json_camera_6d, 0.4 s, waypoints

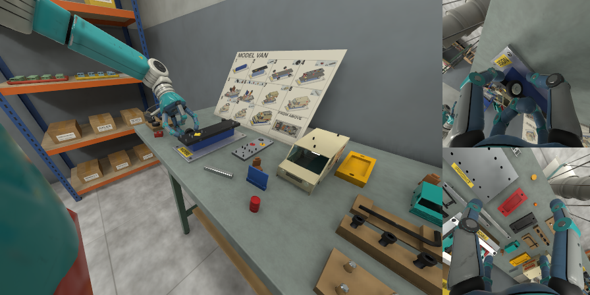R 390 32 -56, 0 85 53, -75 -35 56, 126, tips 0 -73 123, 72 0 123, 0 72 123, -72 0 123. L -109 -54 467, 51 86 -6, -49 35 80, 0, tips 0 30 123, 33 0 122, 0 17 79, -32 0 123. Base. Head 42 32. Camera 251, 0 -85 -53
{"right": {"position": [0.390, 0.032, -0.056], "rotation": [-0.663, 0.398, -0.635, -0.749, -0.348, 0.564], "gripper": 0.126, "thumb": [0.000, -0.073, 0.123], "index": [0.072, 0.000, 0.123], "middle": [0.000, 0.072, 0.123], "ring": [-0.072, 0.000, 0.123]}, "left": {"position": [-0.109, -0.054, 0.467], "rotation": [-0.708, 0.377, -0.597, -0.490, 0.347, 0.800], "gripper": 0.000, "thumb": [0.000, 0.030, 0.123], "index": [0.033, 0.000, 0.122], "middle": [0.000, 0.017, 0.079], "ring": [-0.032, 0.000, 0.123]}, "base": [0.000, 0.000, 0.000], "head": [0.725, 0.557]}

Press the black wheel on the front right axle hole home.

{"right": {"position": [0.391, 0.032, -0.056], "rotation": [-0.662, 0.396, -0.636, -0.749, -0.350, 0.562], "gripper": 0.126, "thumb": [0.000, -0.073, 0.123], "index": [0.072, 0.000, 0.123], "middle": [0.000, 0.072, 0.123], "ring": [-0.072, 0.000, 0.123]}, "left": {"position": [-0.129, -0.049, 0.458], "rotation": [-0.707, 0.377, -0.598, -0.491, 0.347, 0.799], "gripper": 0.000, "thumb": [0.000, 0.030, 0.123], "index": [0.030, 0.000, 0.122], "middle": [0.000, 0.018, 0.079], "ring": [-0.033, 0.000, 0.122]}, "base": [0.000, 0.000, 0.000], "head": [0.724, 0.557]}
